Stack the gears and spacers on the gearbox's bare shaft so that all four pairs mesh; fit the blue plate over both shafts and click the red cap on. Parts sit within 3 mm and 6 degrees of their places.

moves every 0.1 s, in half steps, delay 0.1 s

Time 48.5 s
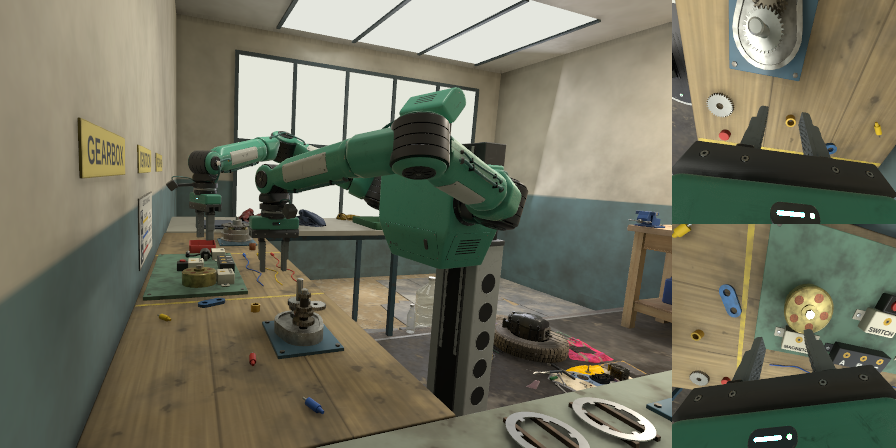C508 R408552524500600500431500572050e453477604 L466561474501600500406501466040e536487418

L456560542
L468550531
L480538521
L489524513
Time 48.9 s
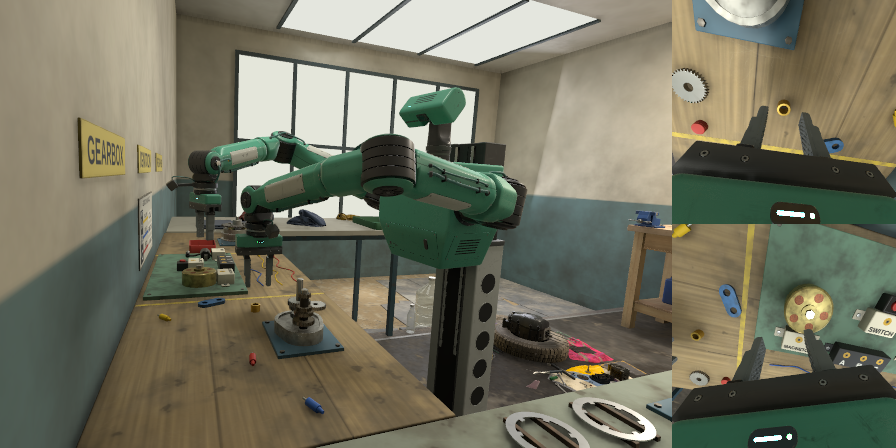C508 R408552524500600500431500572050e453477604 L455574485501600500406501466040e525496428

L493514508
L499506504
hold
hold
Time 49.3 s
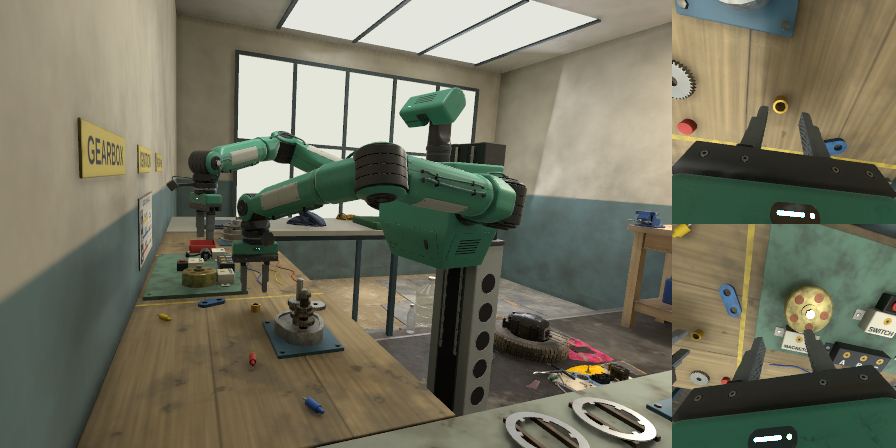C508 R408552524500600500431500572050e453477604 L452579488500600500406500466040e523499431

L503498499
hold
L503498499
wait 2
L506516502
L506536506
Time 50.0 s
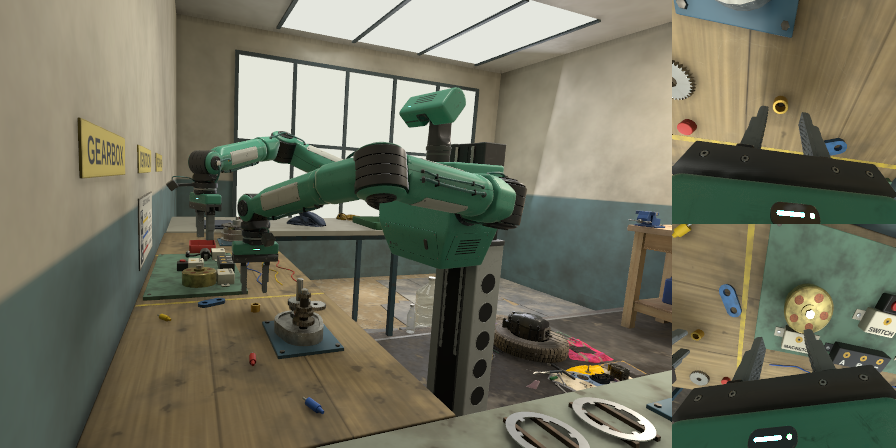C508 R408552524500600500431500572050e453477604 L452580487500600500406500466040e523499431

L506548506
L505544504
L504534501
L503520499
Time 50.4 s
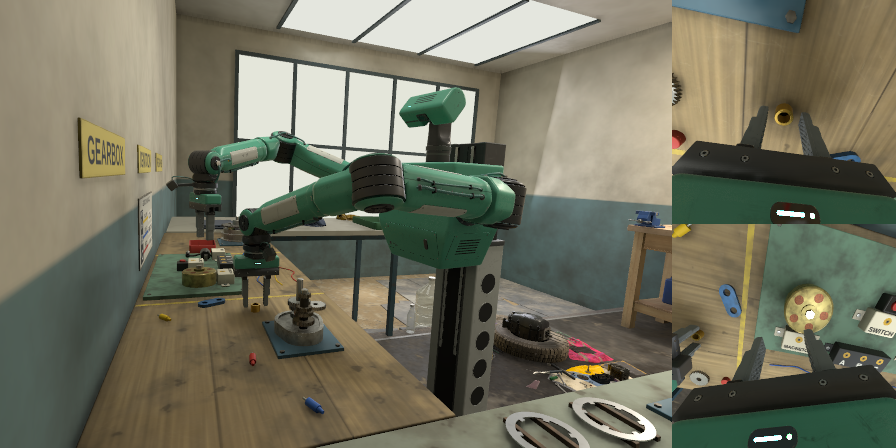C508 R408552524500600500431500572050e453477604 L453589489500600500406500466040e522504431

L503510499e496506505
Le496502505
hold
L503498499500500500460
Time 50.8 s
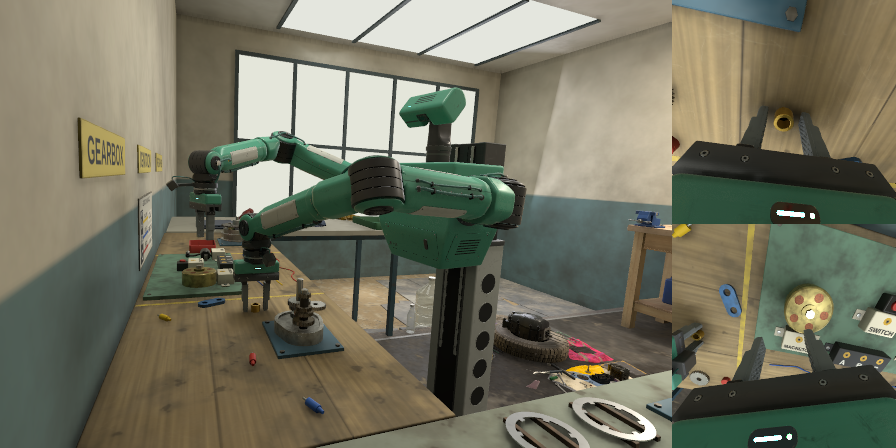C508 R408552524500600500431500572050e453477604 L453592489500600500406500466040e521505432

hold
hold
hold
L502494501
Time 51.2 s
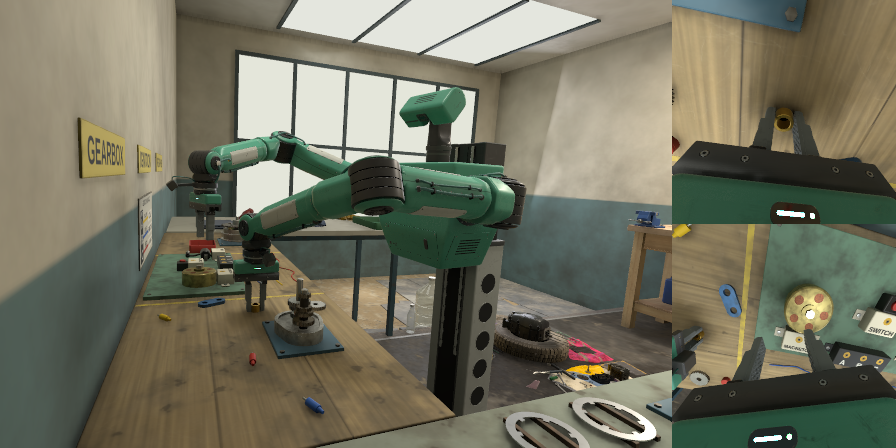C508 R408552524500600500431500572050e453477604 L453592489500600500406500466023e521505432

L502478501
L504456499
L505428498
L509406492
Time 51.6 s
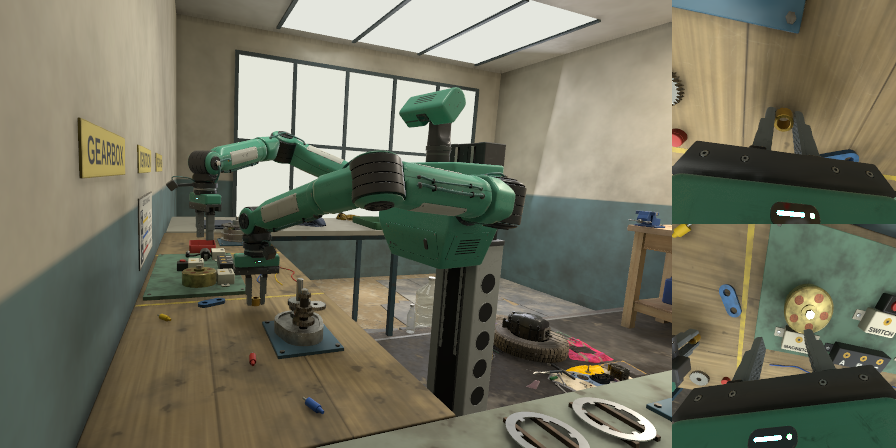C508 R408552524500600500431500572050e453477604 L453586489500600500406500466023e522503432

L522402480
L538408464
L551422450e553452450
L561436440e561460445
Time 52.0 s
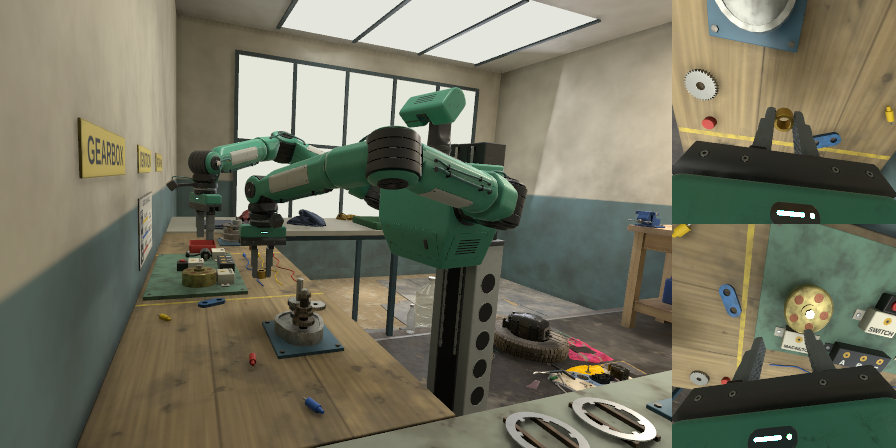C508 R408552524500600500431500572050e453477604 L458566483500600500406500466023e528492426

L568452432e567472440
L571462429e572482438
L571474429e573490440
L568484432e571498446
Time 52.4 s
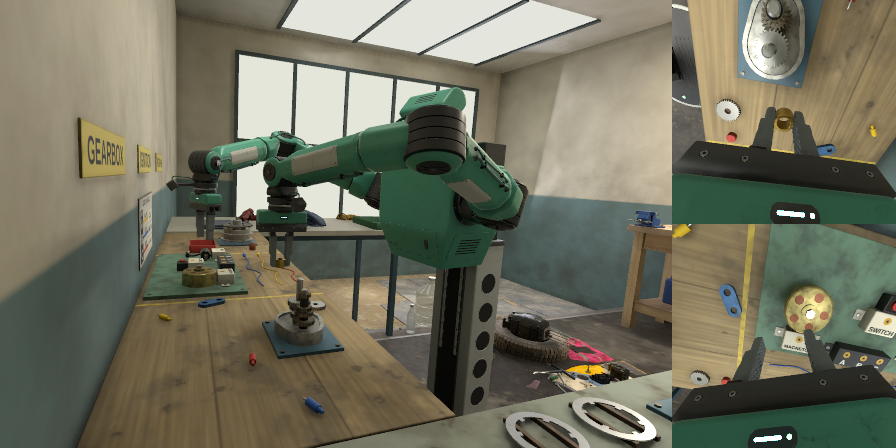C508 R408552524500600500431500572050e453477604 L470557470500600500406500466023e543484413

L554492447e558498461
L540498463
L525500477
L516502484
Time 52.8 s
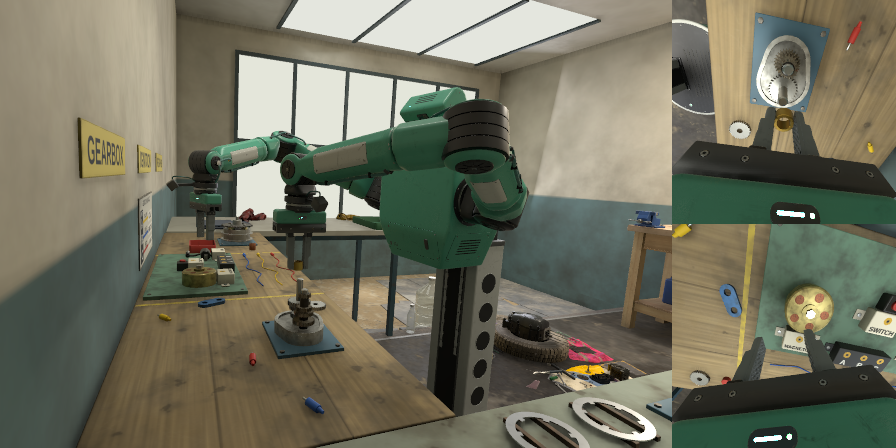C508 R408552524500600500431500572050e453477604 L482555458500600500406500466023e556483403

hold
hold
L502498501
hold
L502500501
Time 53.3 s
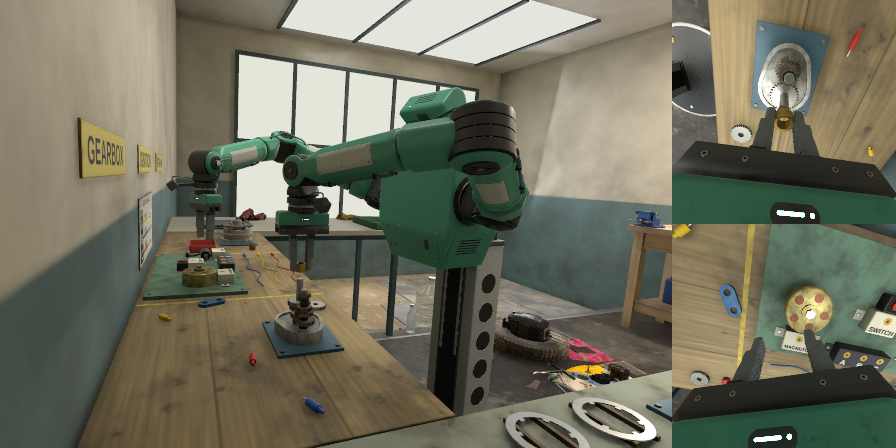C508 R408552524500600500431500572050e453477604 L484555456500600500406500466023e558484402

L503508499
L503518499
L503518499
L502516501
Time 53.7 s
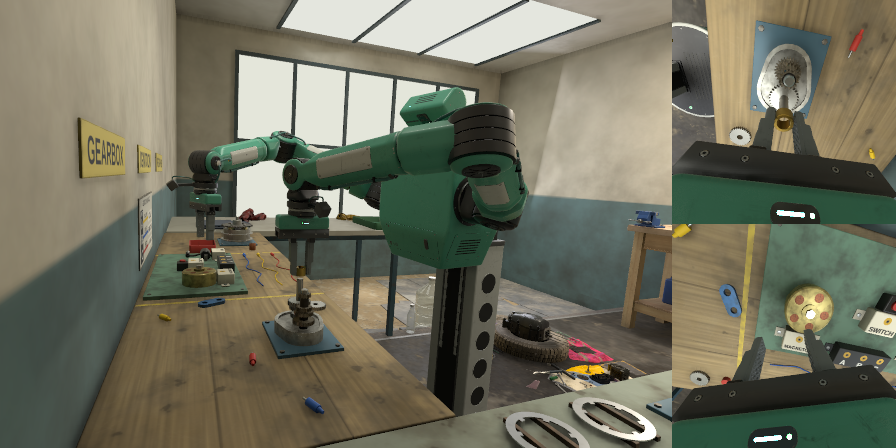C508 R408552524500600500431500572050e453477604 L484557456500600500406500466023e558485402

L502514501
L502516501
L502526501
L502534501
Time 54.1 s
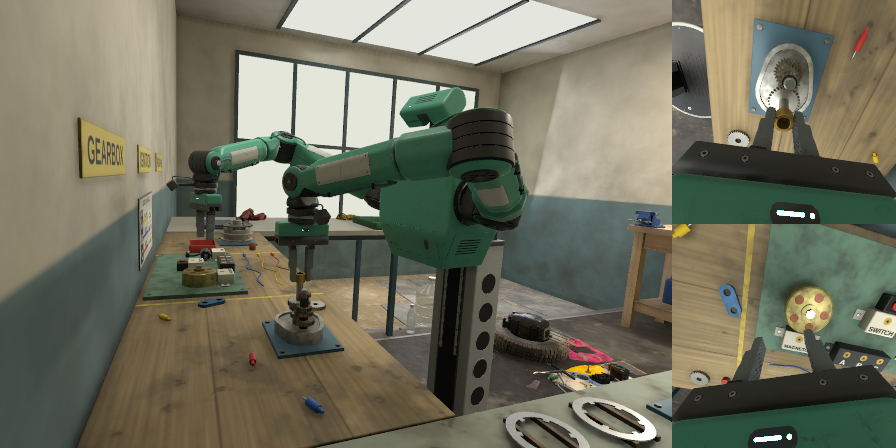C508 R408552524500600500431500572050e453477604 L484561456500600500406500466023e557487401

L503538499
L503536499
L503528499
L502520501
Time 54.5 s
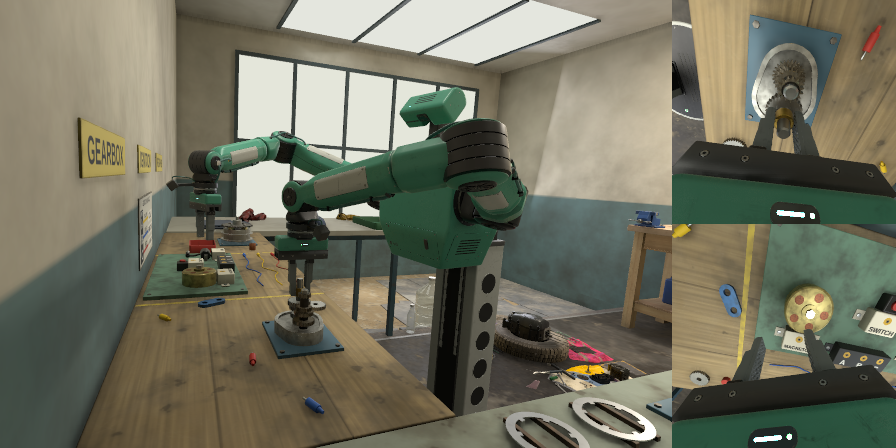C508 R408552524500600500431500572050e453477604 L484570456500600500406500466022e556491401

L502510501
hold
hold
L503500499500500500515
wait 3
